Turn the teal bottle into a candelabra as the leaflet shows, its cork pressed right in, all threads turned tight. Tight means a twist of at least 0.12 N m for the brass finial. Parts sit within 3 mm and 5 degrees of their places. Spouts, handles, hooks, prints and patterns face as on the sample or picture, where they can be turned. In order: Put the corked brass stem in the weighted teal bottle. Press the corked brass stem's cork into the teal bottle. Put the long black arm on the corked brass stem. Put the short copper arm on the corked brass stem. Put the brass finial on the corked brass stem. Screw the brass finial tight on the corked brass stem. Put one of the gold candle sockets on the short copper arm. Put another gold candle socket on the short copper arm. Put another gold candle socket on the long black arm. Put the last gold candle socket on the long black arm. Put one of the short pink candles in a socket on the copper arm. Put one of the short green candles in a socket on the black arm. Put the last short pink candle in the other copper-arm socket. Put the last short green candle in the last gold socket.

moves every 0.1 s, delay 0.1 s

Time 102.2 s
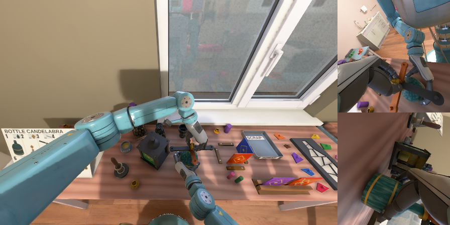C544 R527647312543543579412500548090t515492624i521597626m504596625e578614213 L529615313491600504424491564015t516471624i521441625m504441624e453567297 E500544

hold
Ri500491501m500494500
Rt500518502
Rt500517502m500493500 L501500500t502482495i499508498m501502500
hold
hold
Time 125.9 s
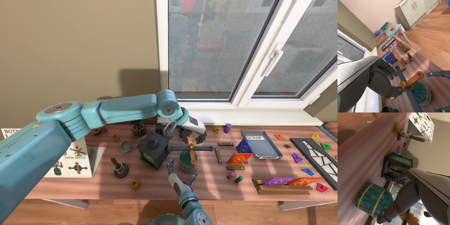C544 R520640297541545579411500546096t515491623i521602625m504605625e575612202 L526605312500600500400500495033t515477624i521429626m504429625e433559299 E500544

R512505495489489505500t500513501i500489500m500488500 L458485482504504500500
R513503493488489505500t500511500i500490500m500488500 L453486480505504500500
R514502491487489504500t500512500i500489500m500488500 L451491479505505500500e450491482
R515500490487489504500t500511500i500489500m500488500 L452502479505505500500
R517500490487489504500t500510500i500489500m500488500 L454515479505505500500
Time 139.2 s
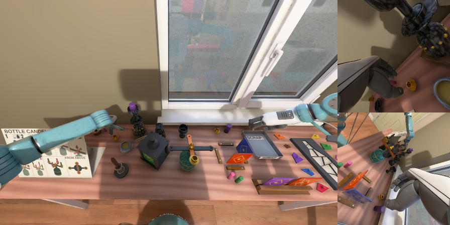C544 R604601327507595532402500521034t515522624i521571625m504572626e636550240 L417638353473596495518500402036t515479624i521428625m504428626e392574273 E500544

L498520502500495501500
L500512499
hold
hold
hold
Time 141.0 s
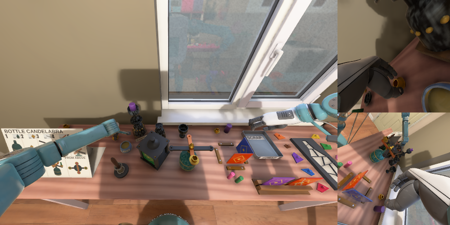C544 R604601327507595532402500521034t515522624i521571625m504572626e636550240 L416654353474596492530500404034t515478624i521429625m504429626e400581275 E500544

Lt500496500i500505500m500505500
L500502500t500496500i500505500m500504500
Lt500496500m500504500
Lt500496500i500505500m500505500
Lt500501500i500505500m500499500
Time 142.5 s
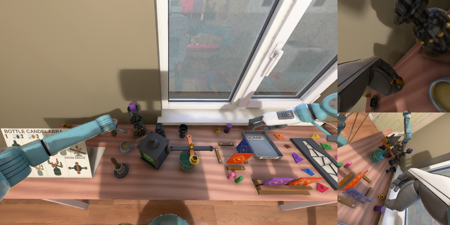C544 R604601326507595532402500521034t515522624i521571625m504572626e636550240 L418642352473596495518500402015t515470624i522441626m504437625e393575273 E500544

L528455476499520500500e481480489
L529456476500520500500e484480491
L530457476500520500500
L531458476499520500500
L533461478499520500500
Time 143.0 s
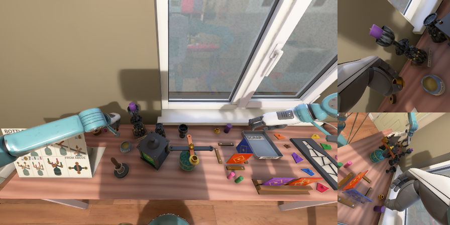C544 R604601327507595532402500521034t515522624i521571625m504572626e636550240 L432619340473596505483501402015t515470624i521441626m505438625e383565268 E500544

L535465481499520500500
L539471484499520499500
L543475486499521499500
L545480489500520500500t501488497i499509497m500505498
L548485491500520500500t501490497i499508497m500504498e518497523
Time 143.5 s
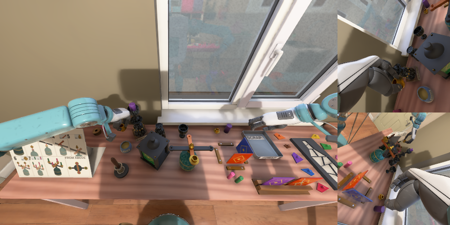C544 R604601327507595532402500521034t515522624i521571625m504572626e636550240 L451602331476596514448500414015t515470624i521441626m505438625e384560271 E500544

L551491494500520500500e524498526
L554495496500520500500
L556498498500520500500
L557499499500520499500
L557499499500520499500
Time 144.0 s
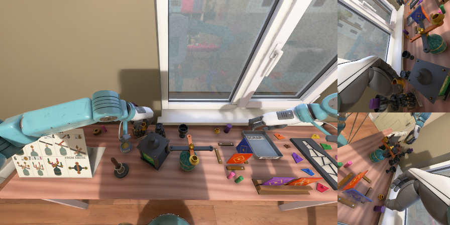C544 R604601327507595532402500521034t515522624i521571625m504572626e636550240 L478598328482596522421499438016t515471624i521441625m504438625e398560285 E500544

L557500499500520499500
L557500499500520500500e541498521
L557500499500520500500t500488497e543496519
L557500499500520500500t501487497i499508497m500504499e544497515
L554502499500520499500t501485496i499509497e543499511
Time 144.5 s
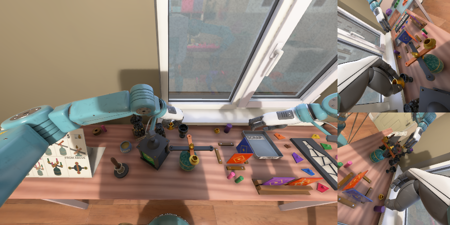C544 R604601326507595532402500521034t515522624i521571625m504572626e636550240 L508597328491596526404499470016t515471624i521441625m504438625e419560296 E500544

L542511499500519499500i499510497
L528521500500517499500m500505498
L514525500500512499500
L504522500500506499500
L500512500t500488497i500509497
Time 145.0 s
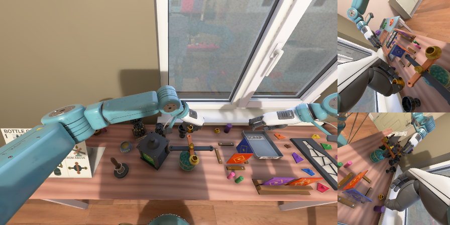C544 R604601326507595532402500521034t515522624i521571625m504572626e636550240 L528604327500596527400500501016t515470624i521441626m504438625e435562299 E500544

L499505500t500490498i500508498m501504499
L500500500501500500500
Lt500489497
Li499507497
hold
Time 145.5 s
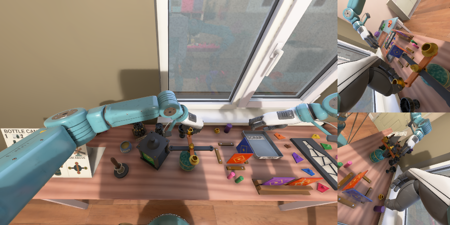C544 R604601326507595532402500521034t515522624i521571625m504572626e636550240 L528607327501596528400500503016t515471625i521442626m505438625e435564298 E500544

hold
L501502499497500498500
L501504499494500496500
L501507499495500496500
L500508500
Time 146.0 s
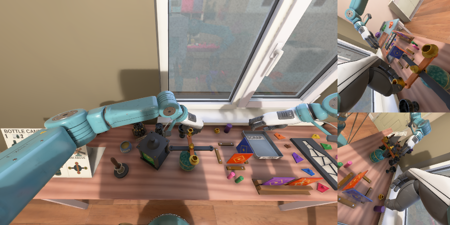C544 R604601326507595532402500521034t515522624i521571625m504572626e636550240 L529608327504597524400503503016t515471624i521441626m505438625e434565298 E500544

L500508500
L500508500
hold
L500502500
hold
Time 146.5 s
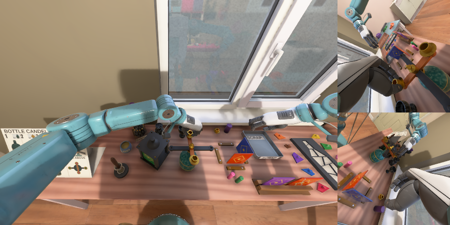C544 R604601326507595532402500521034t515522624i521571625m504572626e636550240 L529612327505597522400505503016t515471624i521441626m505438625e434568297 E500544

hold
hold
R497498508499499500500 Lt501494499i500504499m500502499
R493495516e494512520 L500499500t500501500i500501500m500501500
R488491525498498500500e490515530 Li500499500m500499500
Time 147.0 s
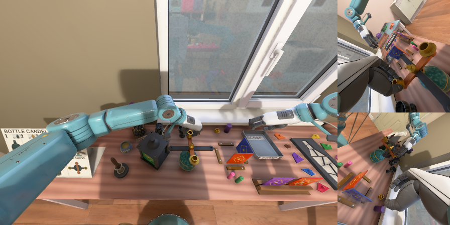C544 R604601327507595531402500520034t515522624i521571625m504572626e636551241 L529612327505597522400505503016t515471624i521441626m505438625e434568297 E500544

R485489530497497500500e485516538 L500498500t500501500i500498500m500498500
R484489532497497501500 L500498500t500501500i500497500m500497500
R486489530498498501500 L500495500t500502500i500497500m500497500
R490492522498499500500 L500489500t500506500i500491500m500494500
R493495514 L499480500t500504500
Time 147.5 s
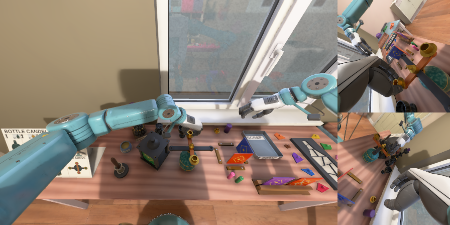C544 R597596342504596527401500516034t515522624i521571625m504572626e628559259 L529611327505597522400505503022t515474625i521438626m504435626e434568297 E500544

R496498507 L493471499t500502500
L485467499t500499500
R500500500500499500500 L469471498
L455478497e458487494
L446483497
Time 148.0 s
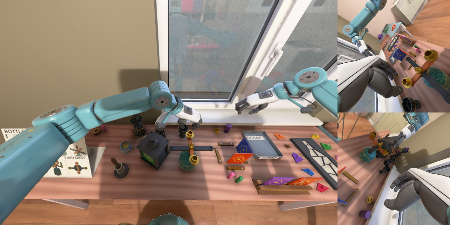C544 R595594346504596526401500515034t515522624i521571625m504572626e625559264 L522598326505597523400505503031t515477625i521430626m504430626e428561298 E500544

L445485497
L445487496
L445487496
L444487497
L444486497
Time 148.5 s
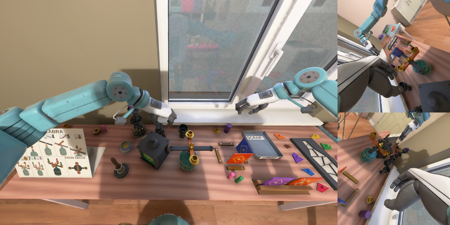C544 R595594346504596526401500515034t515522624i521571625m504572626e625559264 L494589325505597523400505503031t515476625i521430626m504430626e403557289 E500544

L445486497
L445486497
L445487496e469488468
L445487496e472486468
L448487497
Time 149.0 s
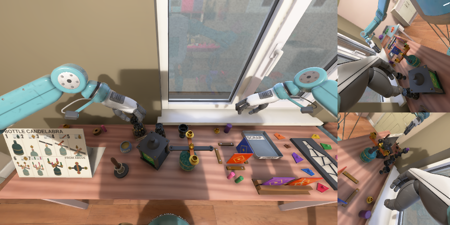C544 R595594346504596526401500515034t515522624i521571625m504572626e626559264 L465582323506597523400505503031t515476625i521430626m504430626e384553273 E500544

L452488498
L463491498
L475494498
L488497499
hold
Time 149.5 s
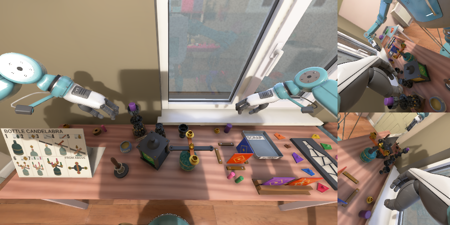C544 R595594346504596526401500515034t515522624i521571625m504572626e626559264 L443576321506597523400505503031t515476625i521430626m504430626e375548260 E500544

hold
hold
R500502500 L500503501
R500508500e498513501 L500509501e502515503
R500517501e497526503 L500517501499500500500e502529505
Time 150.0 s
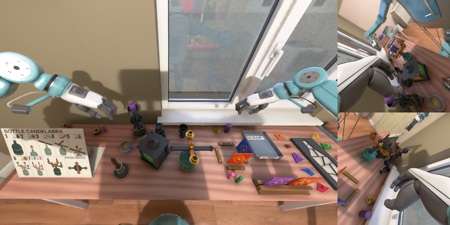C544 R595595346504596526401500515034t515522624i521571625m504572626e626559264 L442577322505597522400505503031t515476625i521430626m504430626e375548260 E500544

R500525501e498534503 L500524501e502536506
R500527501e499535503 L501527501e501536505
R500527500e499533502 L501527500e501535504
R500522500e500528502 L500522500e500529504
R500520500e501526502 L500520500e500527504
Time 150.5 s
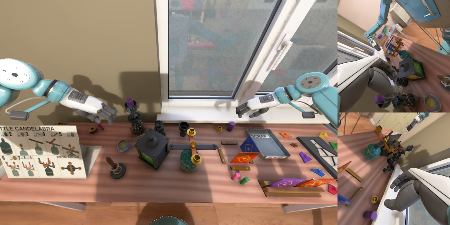C544 R595597342504596526401500515034t515522624i521571625m504572626e625564261 L442579318505598521400505503031t515476625i521430626m504430626e375555258 E500544

R500520500e501526502 L500520500e500527504
R500521500e501526502 L500520500e500527504
R500519500e501526502 L500519500e500527504
R500517499e501526503 L500518499e500528505
R500512499e501523503 L500512499e501526506
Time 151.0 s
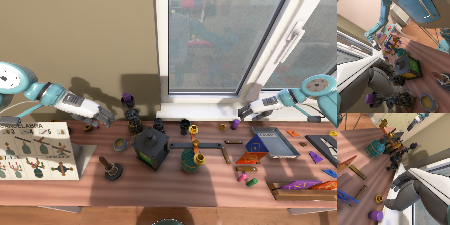C544 R595596337504596526401500515034t515522624i521571625m504572626e625567257 L442578313505598522400505503031t515476625i521430626m504430626e375557255 E500544

R501504500e500514502 L500504499e501516505
Le501506502
hold
hold
hold
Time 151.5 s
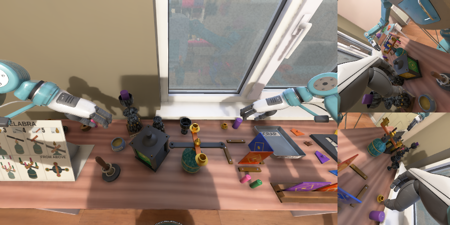C544 R595593335504596526401500515034t515522624i521571625m504572626e625569256 L442576310505597522400505503031t515476625i521430626m504430626e376560255 E500544

hold
E500497
E500492
E500491
hold
hold
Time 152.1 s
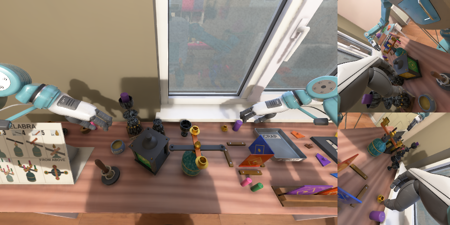C542 R595594335504596526401500515034t515522624i521571625m504572626e625569256 L442576310505598522400505503031t515476625i521430626m504430626e376561255 E500542

hold
hold
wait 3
R496506506
R493514514499499500500
R489522523497498500500
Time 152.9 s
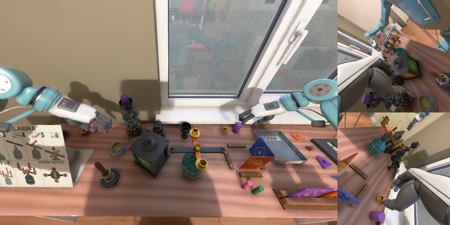C542 R594596336504596526401500515034t515522624i521571625m504572626e625570256 L442577310505598522400505503031t515476625i521430626m504430626e376561255 E500542

R487528528497497500500
R485531531497497501500
R485533531497497501500
R488534525497497500500
R492534517497497500500
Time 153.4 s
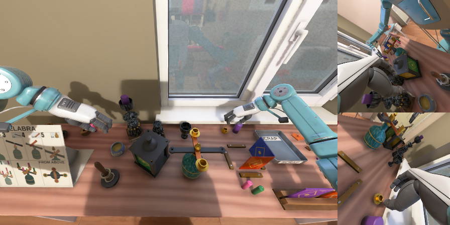C542 R587611351501598520400499510034t515522624i521571625m504572626e612574271 L442577310505598522400505503031t515476625i521430626m504430626e376561255 E500542

R497527509
R499519503
R500510500
hold
hold
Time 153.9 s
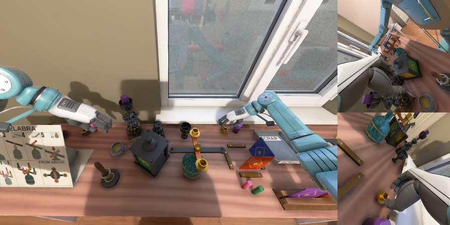C542 R585622354501598518400499508034t515522624i521571625m504572626e604575277 L442577310505598522400505503031t515476625i521430626m504430626e376561255 E500542

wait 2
R501507500500500499500
R501514500500499499500
R500516500
R499513500
R500507500
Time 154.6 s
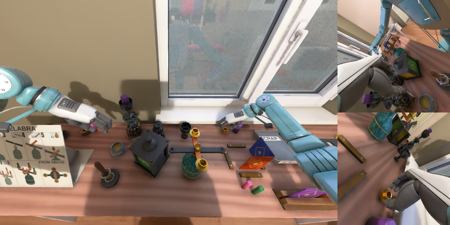C542 R586626354502598518400500507034t515522624i521571625m504572626e603576277 L442577310505598521400505503031t515476625i521430626m504430626e376561254 E500542

hold
R500500500
hold
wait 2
R500501500t500504500i500495500m500495500
R500502500499501501500
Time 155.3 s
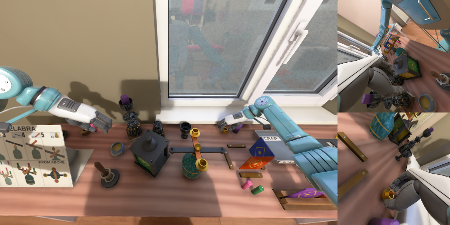C542 R586628354502598518400500507034t515522624i521571625m504572626e603577277 L442577310505598522400505503031t515476625i521430626m504430626e376561255 E500542

R499502500t500504500i500495500m500494500
R499501500500500500500t500504500i500495500m500494500
R500502500i500495500m500494500
Rt500503500i500495500m500494500
Rt500503500i500495500m500494500
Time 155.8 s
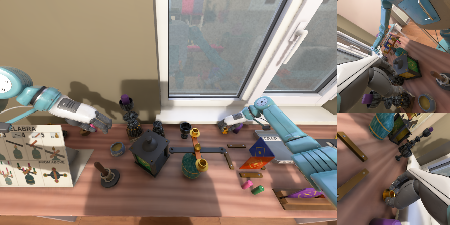C542 R586629354501598518400500507020t515528624i521563625m504563626e602577278 L442577310505598522400505503031t515476625i521430626m504430626e376561255 E500542

Rt500499500i500495500m500500499
Rt500501500i500499500m500498499
Rt500507499i500497499m500497499
R500500500t501513497i499495498m500495499
R500498500t501512497
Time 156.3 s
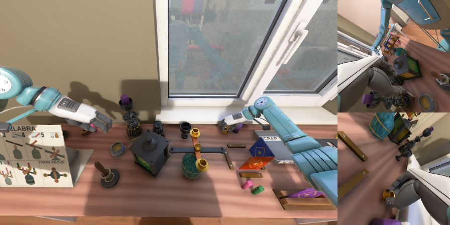C542 R586629354501598518400500507018t515528625i521560626m504561626e602577278 L442577310505598522400505503031t515476625i521430626m504430626e376561255 E500542

R500490500t501512497i499493498m500494498
R499480500500499500500
R497470495500498500500
R493464489500496500500
R487464479500495500500
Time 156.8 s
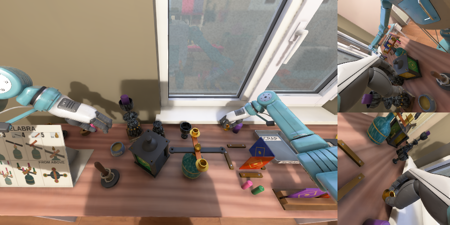C542 R585620352501598518400500505016t515529624i521560626m504560626e604575277 L442577310505598521400505503031t515476625i521430626m504430626e376561254 E500542

R481466471500494501500t501513497i500492497
R478467465499494501500t501514496i500491497
R477468464499494500500t501516496i500490497m501494498e518498483
R477469464499494500500i499491497
R477469464499494501500
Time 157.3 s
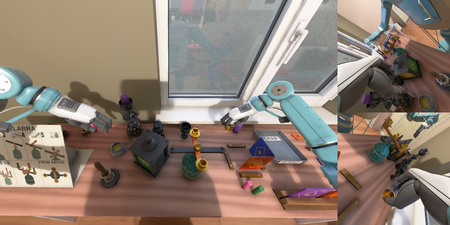C542 R574602336500598518400501495016t515529624i522560626m504560626e613575268 L442576310505598521400505503031t515476625i521430626m504430626e376561254 E500542

R477469464500494501500m500493497
R477468464500495501500
R476469464499495501500
R477469464499494501500
R477468465499494501500
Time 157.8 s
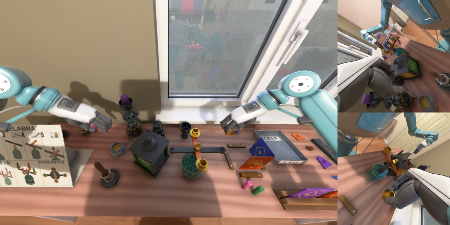C542 R562586317498598518401500485016t515529625i521560626m504560626e619573264 L442576310505598522400505503031t515476625i521430626m504430626e376561255 E500542

R477470465499494500500
R479485469500493500500
R483501474500493501500
R490512485499495501500
R496515495t500511497i500493498m501495498
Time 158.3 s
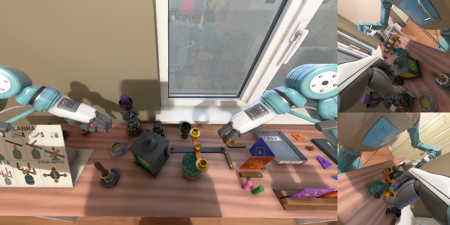C542 R552578301496598517403500474016t515529625i521560626m504560626e619571265 L442576310505598521400505503031t515476625i521430626m504430626e376561255 E500542

R499511500
hold
hold
hold
hold
R500502499499500501500
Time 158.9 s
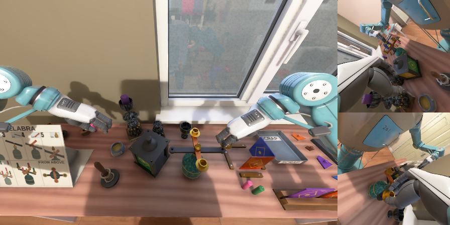C542 R551582301495598517404500473016t515529625i521560626m504560626e619573263 L442576310505598522400505503031t515476625i521430626m504430626e376561255 E500542

R499504498499500502500
R499506499
R500507500
R500508500
R500508500
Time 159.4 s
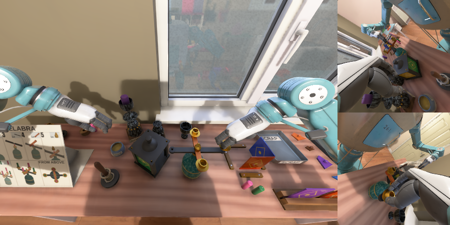C542 R551584301493599516404498473016t515529625i521560626m504560626e619574261 L442576310505598522400505503031t515476625i521430626m504430626e376561255 E500542

R500505500
hold
hold
R500500500
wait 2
Rt500506499i500497499m500497499 L491500505501499500500t500502500i500498500m500498500
R500499500t499500500i500499500m500499500 L481500511502498501500
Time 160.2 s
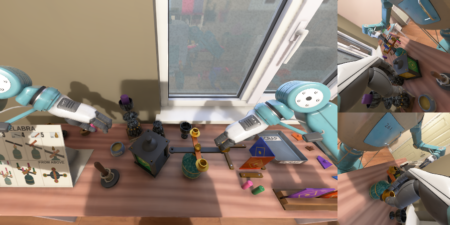C542 R551586300494599516404498473016t515529625i521560626m504560626e619575260 L442576310505597522400505503031t515476625i521430626m504430626e376561255 E500542

R500498500t500499500i500501500m500501500 L470500518502497501500
R500498500t500499500i500502500m500502500 L463500523503496501500
R500498500t500499500i500503500m500503500 L458501526503495501500
R500496500t500498500i500503500m500503500 L457501527503494501500
R500489500t500494499i500509499m500509499 L460500525503495502500
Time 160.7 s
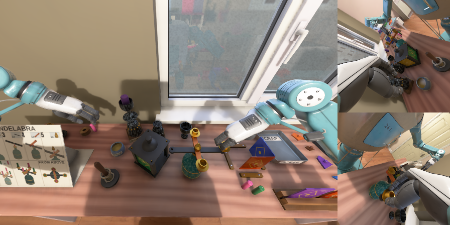C542 R551585300494599516404498473021t515526625i522562626m504563626e620575261 L424576321502596526400504496035t515478625i521428626m504428626e374559252 E500542

R500482500499501500500t500496499m500507499 L464500523503496502500
R502477500500505500500t500499500i500506500 L473500517502497501500
R506477499501511499500 L482500511501497501500
R515481498501515499500 L491499506
R525486498501518499500i500499500
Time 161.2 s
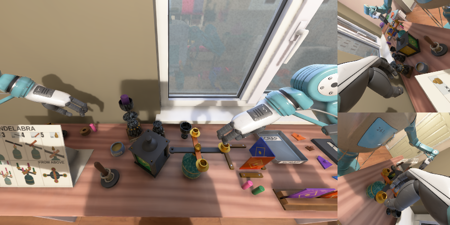C542 R553575300496598517401499484032t515523625i522571626m504570625e620570263 L409576331499596529401502490035t515478625i521428626m504428626e375559254 E500542

R534494497501519499500
R539499496502519499500
R541502496502518499500
R540502497502517498500e518482453
R538502498501517498500e509497463
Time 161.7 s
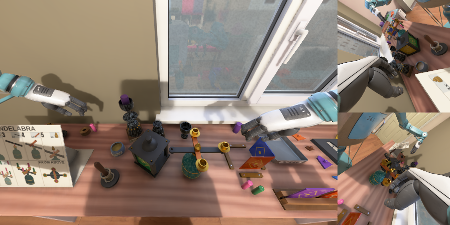C542 R572573299504598520401500517031t515523625i522570626m504570625e633561244 L409576331499596530401502490035t515478625i521428626m504428626e375559255 E500542

R539502497501518498500e500516473
R541503497501518498500 L500501500
R542502497502519498500
R542502497502519498500
R543503496501519498500
